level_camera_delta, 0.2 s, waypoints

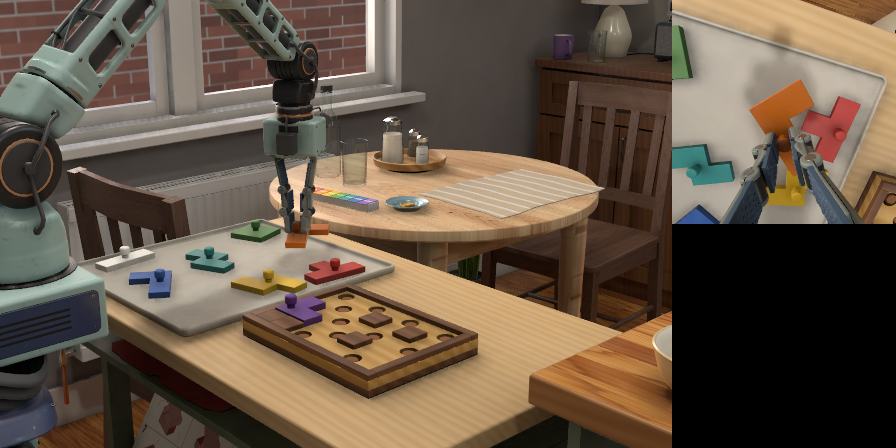R -74 488 1661, 0 100 0, 95 0 -31, 16. Base. Camera 578, 0 29 96, 100 1 0

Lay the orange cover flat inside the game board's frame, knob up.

R523484460499532501495 B500500500
